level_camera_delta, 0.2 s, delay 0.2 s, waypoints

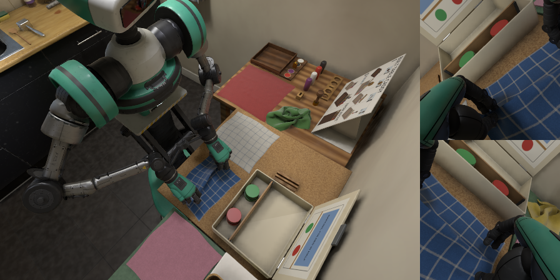R -137 875 316, 0 100 0, 81 0 -59, 43, tips 15 18 125, 24 75 126, 6 78 125, -10 40 65, -21 39 59. L -20 878 443, 0 100 1, -68 -1 73, 0, tips 16 -48 121, 25 -58 127, 6 -60 123, -10 -43 56, -22 -41 51. Base. Camera 926, -6 84 55, 100 7 0

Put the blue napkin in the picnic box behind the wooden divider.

R496522500500500500507t500496500i499505499m500501500r500500500l500500501 Lt501489495i496515494m500505498r500500500l501501501 B500500500
